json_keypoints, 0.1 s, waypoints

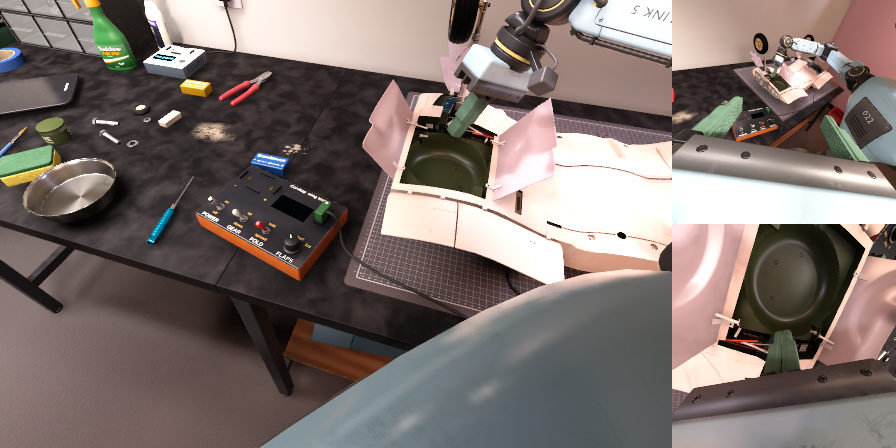R 389 -474 988, 17 32 -93, 20 92 35, 0. L 440 130 1273, -15 -94 -30, -99 14 6, 110. Camera 86 -41 1323, 54 -34 -77, -53 -85 0
{"right": {"points": [369.1, -512.2, 1100.2, 387.0, -483.0, 984.8, 391.0, -464.7, 991.7]}, "left": {"points": [457.7, 243.0, 1310.0, 375.4, 139.2, 1277.1, 503.9, 121.0, 1269.7]}}

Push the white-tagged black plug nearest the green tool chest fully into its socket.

{"right": {"points": [367.9, -510.1, 1100.4, 386.4, -482.5, 984.6, 391.3, -463.2, 991.9]}, "left": {"points": [457.7, 243.0, 1310.0, 375.4, 139.2, 1277.2, 503.9, 121.1, 1269.8]}}
